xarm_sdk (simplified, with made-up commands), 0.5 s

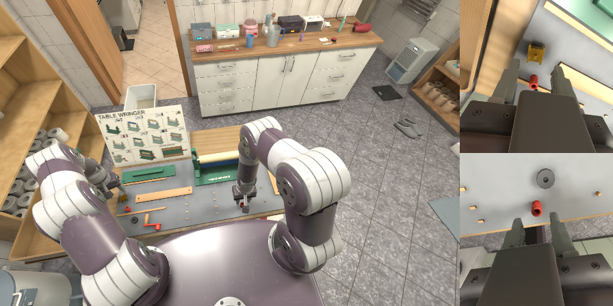R 310 -126 955, -1 0 -100, 0 -100 0, 40. L 452 443 957, -1 0 -100, 31 -95 0, 49. Base. Camera 13 -10 1809, 55 -10 -83, -18 -98 0
right.set_servo_cartesian([310.0, -126.1, 955.3, -179.9, 0.4, 0.1])
right.set_gripper_position(362)
left.set_servo_cartesian([451.7, 443.3, 956.8, -179.8, 0.4, 17.9])
left.set_gripper_position(442)
base.move(0.0, 0.0, 0.0)

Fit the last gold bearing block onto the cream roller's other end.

right.set_servo_cartesian([310.0, -126.4, 955.6, -179.9, 0.4, 0.1])
left.set_servo_cartesian([451.7, 446.0, 955.2, -179.5, 0.2, 18.0])
